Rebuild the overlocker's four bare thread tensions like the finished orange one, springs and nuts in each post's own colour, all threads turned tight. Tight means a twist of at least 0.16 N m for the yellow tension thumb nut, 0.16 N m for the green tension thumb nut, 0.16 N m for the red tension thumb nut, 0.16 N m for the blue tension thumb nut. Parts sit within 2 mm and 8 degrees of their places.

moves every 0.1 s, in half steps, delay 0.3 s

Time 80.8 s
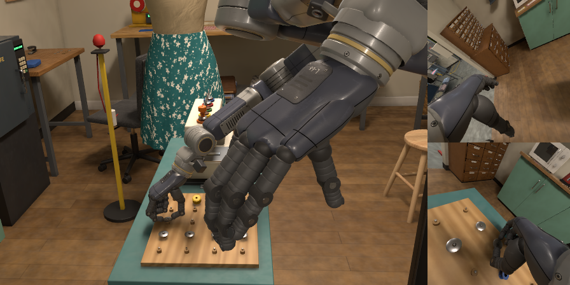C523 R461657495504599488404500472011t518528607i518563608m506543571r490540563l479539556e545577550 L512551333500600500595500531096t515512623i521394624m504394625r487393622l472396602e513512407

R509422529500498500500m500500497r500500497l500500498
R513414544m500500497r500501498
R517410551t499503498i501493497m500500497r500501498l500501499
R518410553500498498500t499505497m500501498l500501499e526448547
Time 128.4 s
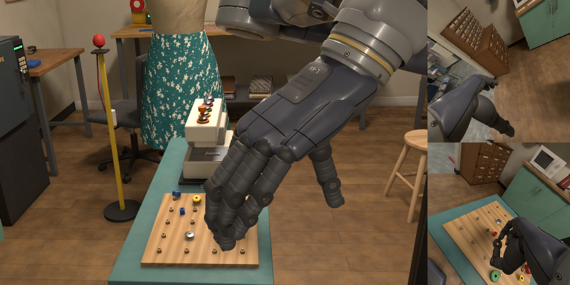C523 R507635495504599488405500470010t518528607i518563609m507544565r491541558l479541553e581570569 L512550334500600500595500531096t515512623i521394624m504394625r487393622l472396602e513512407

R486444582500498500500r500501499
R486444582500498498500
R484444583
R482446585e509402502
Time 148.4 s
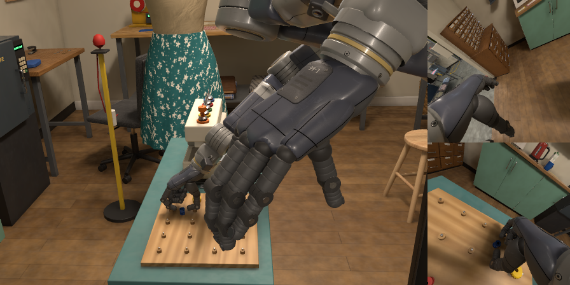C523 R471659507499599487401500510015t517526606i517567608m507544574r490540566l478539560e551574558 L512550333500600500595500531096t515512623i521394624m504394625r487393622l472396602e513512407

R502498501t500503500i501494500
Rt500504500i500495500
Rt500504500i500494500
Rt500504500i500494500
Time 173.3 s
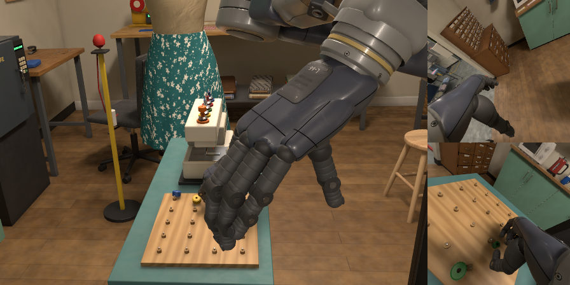C523 R497657513502599487401500483018t517524606i517570608m506544574r490540566l478539559e592588554 L512551333500600500595500531096t515512623i521394624m504394625r487393622l472396602e513512407

R502516500
R501514498i500495500
Rt500502500i500495500
Ri500495500
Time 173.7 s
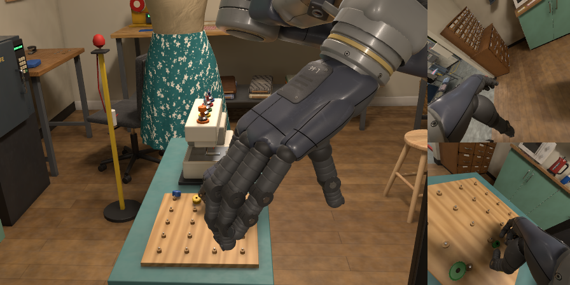C523 R497658513502599487401500483013t517527606i518566608m506544574r490540566l478539559e592588553 L512550333500600500595500531096t515512623i521394624m504394625r487393622l472396602e513512407

Rt500502500i501495500
Rt500503500i501495500
Rt500504500i501495500
Rt500504500i500497500
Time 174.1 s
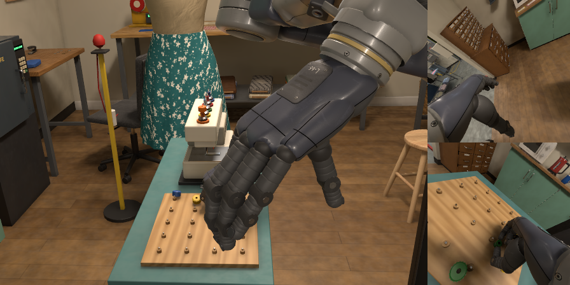C523 R497659513502599487401500483008t517530606i518561608m506544574r490540566l478539559e591589553 L512550333500600500595500531096t515512623i521394624m504394625r487393622l472396602e513512407

Rt500501499i500497498
R502494500t501504497i501495496m500500497r500500497l501500498
R502488500t501506496i501492495
R500478502i501493496m500500497r500500497l501500497
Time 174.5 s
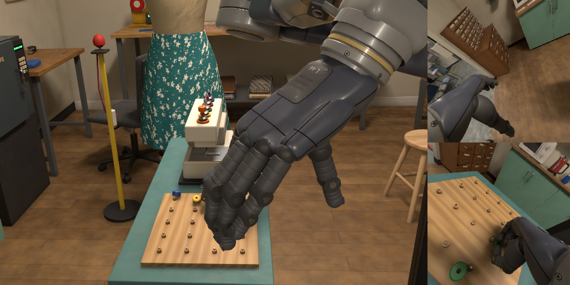C523 R497659513502599487401500483004t517532607i518558609m506544574r490540566l478539559e591589553 L512550333500600500595500531096t515512623i521394624m504394625r487393622l472396602e513512407

R500466502t501507497i502491496m500500497r500500497
R501450506m500500497l501500497
R501434512t500506497m500500497r500500497
R500422525m500500497l500500498
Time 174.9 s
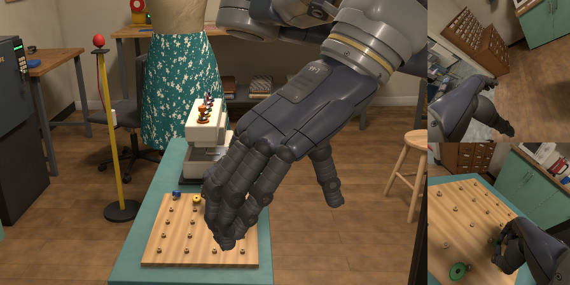C523 R497655513502599487401500483003t518533606i518558608m506544570r490540562l479539556e592588554 L512550333500600500595500531096t515512623i521394624m504394625r487393622l472396602e513512407

R497412536m500500497r500501497l500500498
R496408542
R496408542500498500500m500500497r500501498l500501498
R497410544
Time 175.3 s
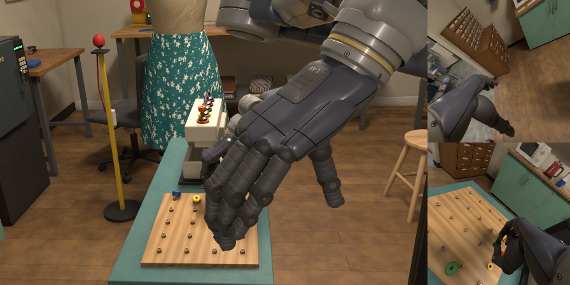C523 R496638518502599488401500483002t517533606i519558608m506544566r490540559l479539554e593581560 L512551333500600500595500531096t515512623i521394624m504394625r487393622l472396602e513512407

R497412546
R497416552500498500500t501506497m500501499r500501499l500501499e496444534
R494418557
R494426566
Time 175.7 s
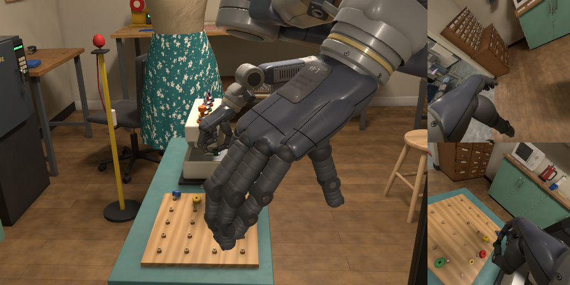C523 R495619528502599488402500483002t517533606i519558608m506544563r490541557l478540552e593571568 L512550334500600500595500531096t515512623i521394624m504394625r487393622l472396602e513512407

R494434574498498499500r500501499l500501500
R492444582
R492454589500498500500e495470512
R491468593e494474510
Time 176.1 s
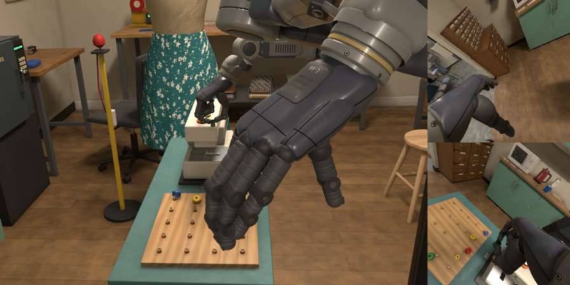C523 R493601545503599487402500481003t517533606i519558608m506545563r490542556l478541551e593560574 L512550334500600500595500531096t515512623i521394624m504394625r487393622l472396602e513512407

R490480598e487482507
R490492598500498500500e479492505
R492498597e477490506
R492500599
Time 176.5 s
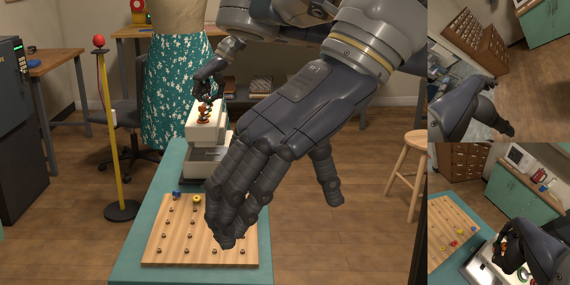C523 R491595563503599487402500480003t517533606i519558608m506545563r490542556l478542551e592555576 L512550334500600500595500531096t515512623i521394624m504394625r487393622l472396602e513512407

R491502595
R494510574
R496514550
R498516525
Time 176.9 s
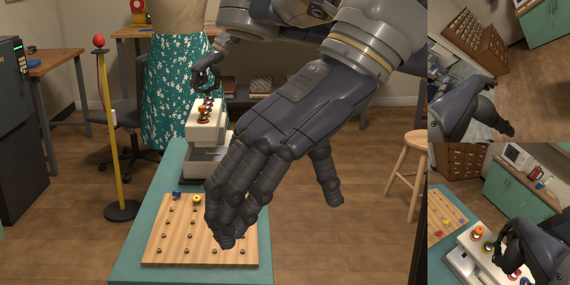C523 R489595585503599487402500479003t517533606i519558609m506545563r490542556l478542551e585553577 L512550334500600500595500531096t515512623i521394624m504394625r487393622l472396602e513512407

R501514506502500501500
R501508498
hold
hold
